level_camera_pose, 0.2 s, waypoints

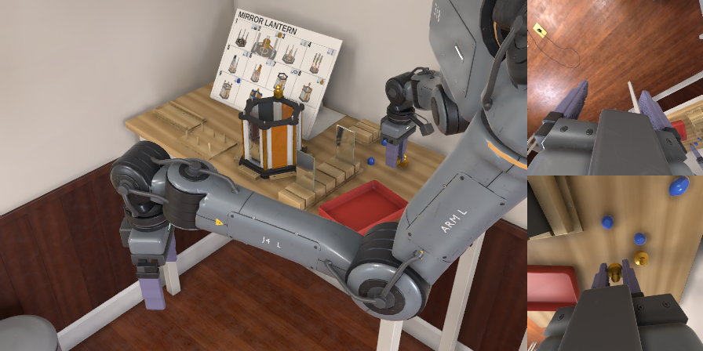R 326 872 1272, 0 100 -1, 68 0 73, 26. L -182 671 658, 0 100 0, 5 0 100, 94. Base. Camera 917, -2 58 81, 100 3 0
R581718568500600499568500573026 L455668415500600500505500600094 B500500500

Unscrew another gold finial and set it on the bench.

R581720568500600500570500572000 L454668415
